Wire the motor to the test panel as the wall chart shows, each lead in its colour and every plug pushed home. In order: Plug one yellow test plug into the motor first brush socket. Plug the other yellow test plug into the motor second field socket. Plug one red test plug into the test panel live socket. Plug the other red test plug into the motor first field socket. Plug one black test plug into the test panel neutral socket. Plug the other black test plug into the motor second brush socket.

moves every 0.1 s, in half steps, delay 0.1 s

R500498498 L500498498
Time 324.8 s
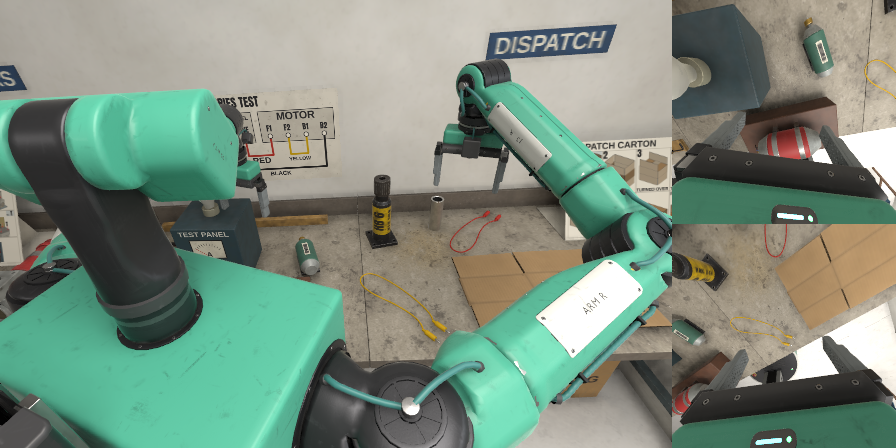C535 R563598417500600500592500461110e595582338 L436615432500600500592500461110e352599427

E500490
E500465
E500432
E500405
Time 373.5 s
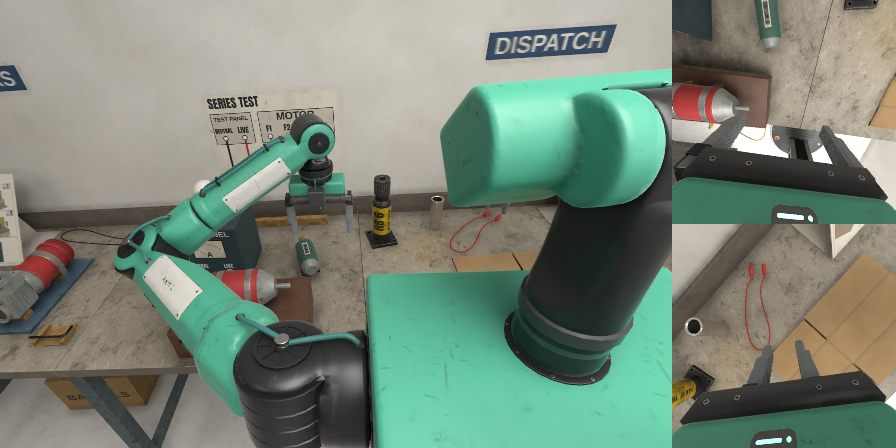C535 R601636452526592531577499437033e662584380 L484615407500600500600500497110e408600372

R537532572502506500500
R537534570502506500500
R539534568502506500500
R539538566502506500500
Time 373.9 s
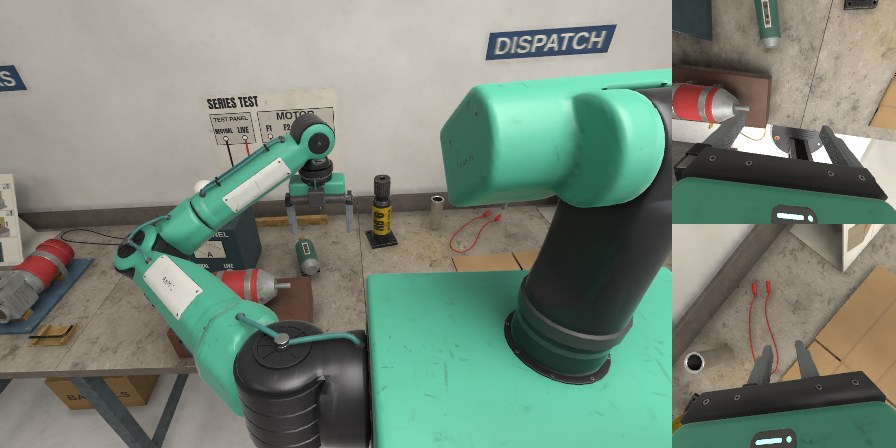C535 R609643468527592530574500433033e658588383 L484615407500600500600500497110e408600372

R539540564502506500500
R539540562502506500500
R540542560
R540544560500502500500
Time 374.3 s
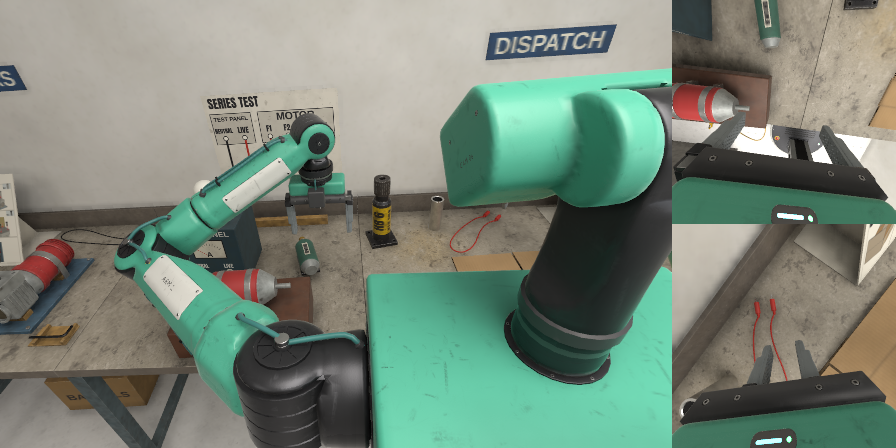C535 R617652482528592529572500430033e651593387 L484615407500600500600500497110e408600372

R540548558
R538550556
R534550547
R530544539
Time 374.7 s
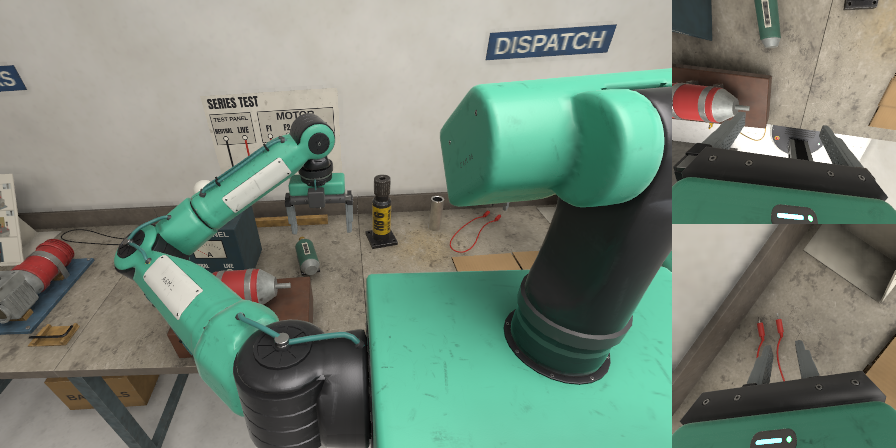C535 R625663494528592528571499430033e641600391 L484615407500600500600500497110e408600372

R523532529
R515522519
R508510508502500500500
hold
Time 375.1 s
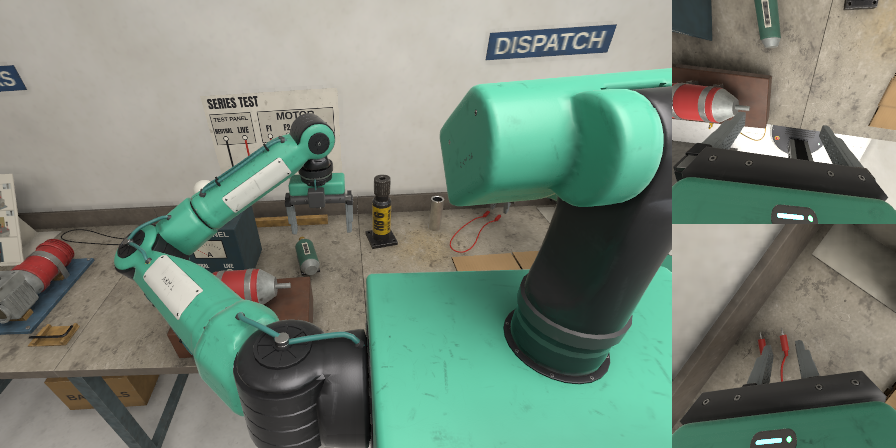C535 R628669499528592528571500430033e635603393 L484615407500600500600500497110e408600372

hold
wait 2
R502504498
R502512498
R502520498
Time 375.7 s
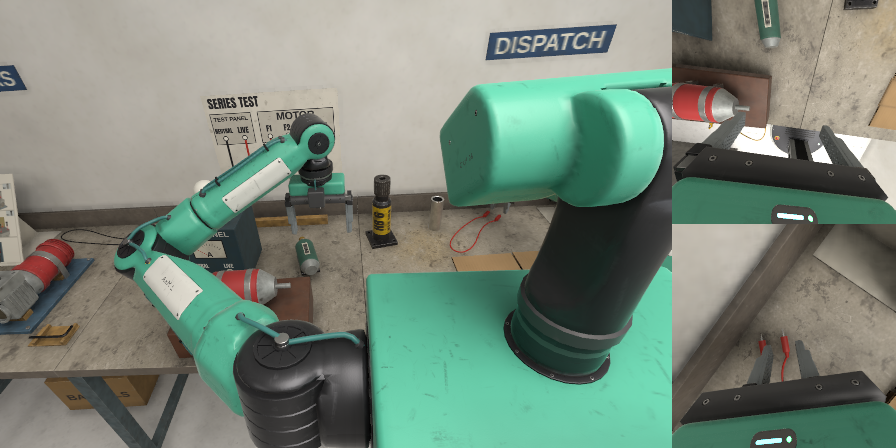C535 R628670499528592529571500430033e634604393 L484615407500600500600500497110e408600372

R504526498
R504530500502500500500
R504528500
R504522500
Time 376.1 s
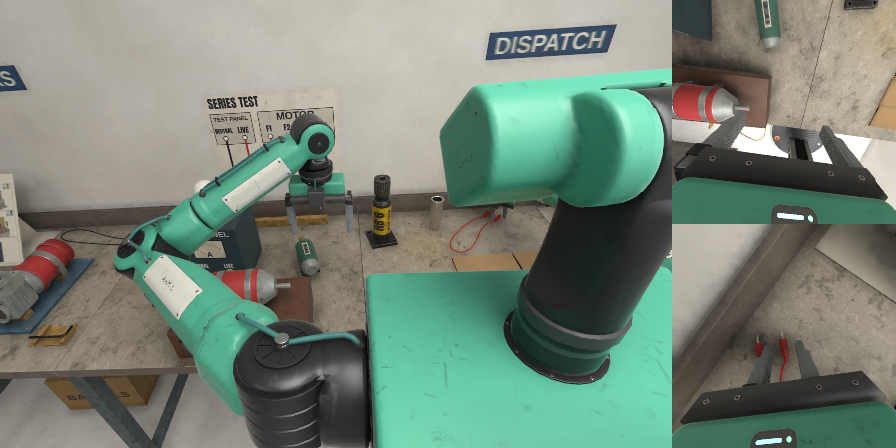C535 R629676500528591529571500430033e632608394 L484615407500600500600500497110e408600372

R504514498
R500506496
R500500496
hold
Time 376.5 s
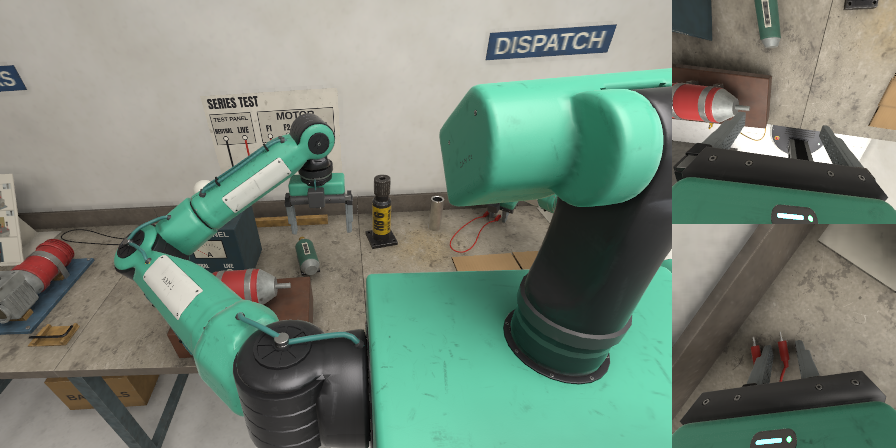C535 R629679500528591529571500430033e630609394 L484615407500600500600500497110e408600372

hold
hold
hold
R500500498500498500466
hold
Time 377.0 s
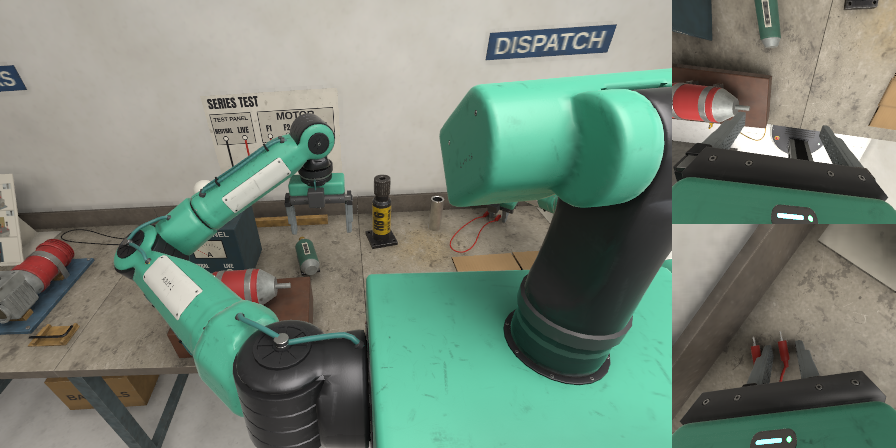C535 R629679500528591529571500430024e630609394 L484615407500600500600500497110e408600372

hold
R500500496
hold
hold
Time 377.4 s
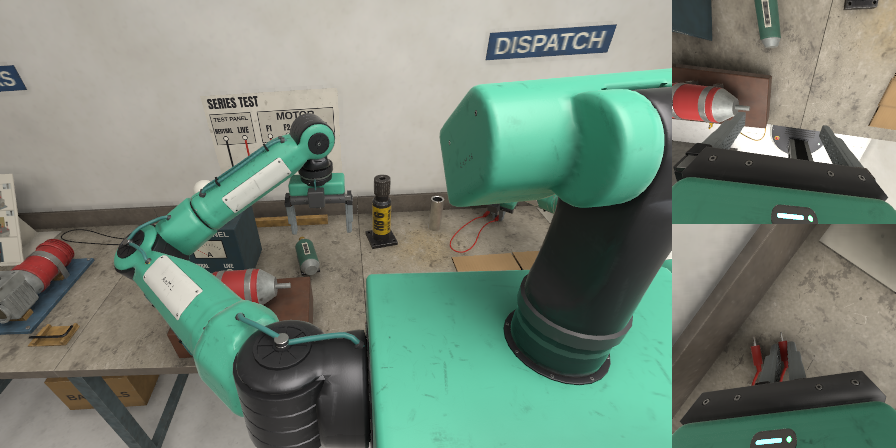C535 R629679500528591529572500430011e630609394 L484615407500600500600500497110e408600372

R500488496
R498474494
R494456490
R491446484
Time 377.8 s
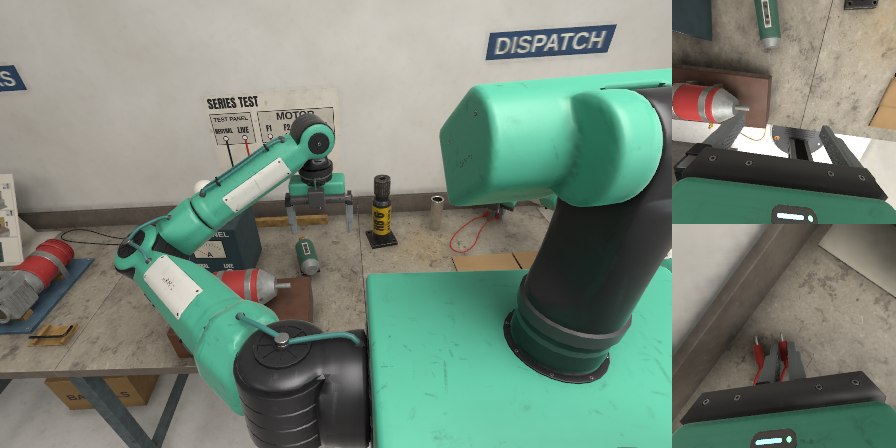C535 R629674499528591529572500430011e633606393 L484615407500600500600500497110e408600372

R483444477500494500500
R475450469498486498500
R466454459498482498500
R460458448498482498500
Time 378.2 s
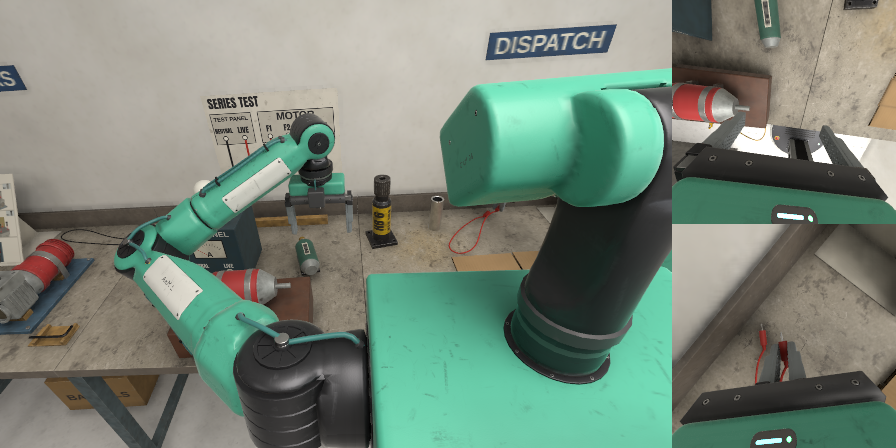C535 R624664493527591531577499437011e644600390 L484615407500600500600500497110e408600372

R454460440498482498500
R451464436498482498500
R447466436498482498500
R447472436496484500500
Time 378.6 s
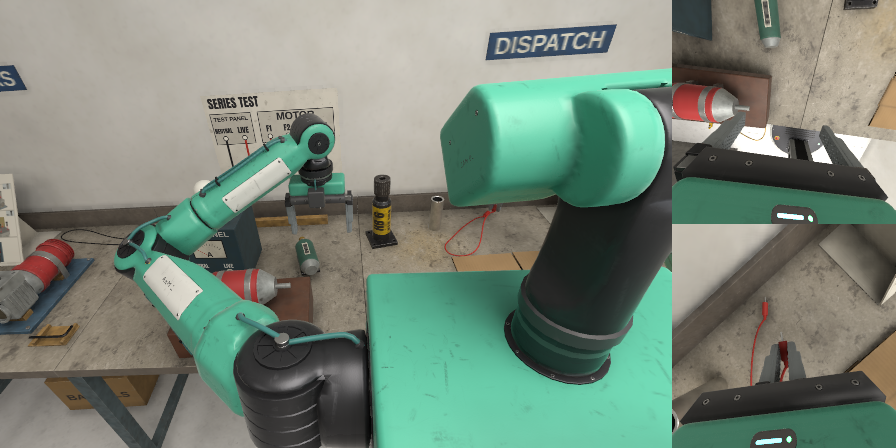C535 R613656480524591535585497447011e654594385 L484615407500600500600500497110e408600372

R449474438496484500500
R448476440498482498500
R448476442498482498500
R448478444498484498500
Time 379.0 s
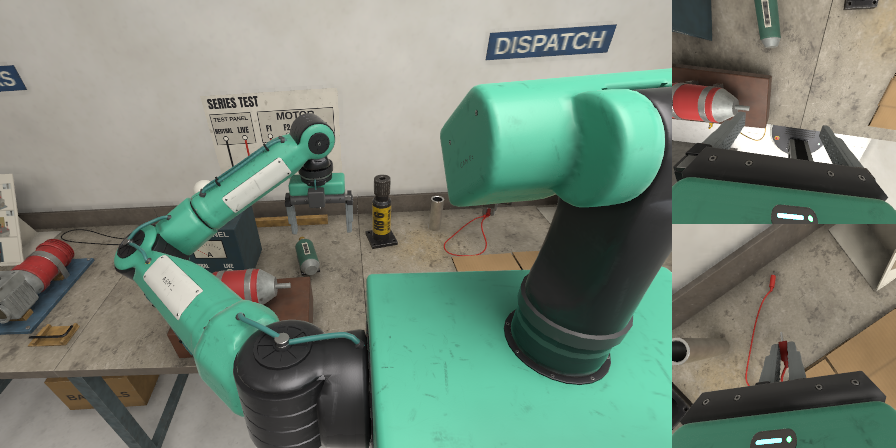C535 R603651467521591536591495459011e658591383 L484615407500600500600500497110e408600372

R450478444498484498500
R448480442496482498500
R446482442496482498500
R446482442498484498500
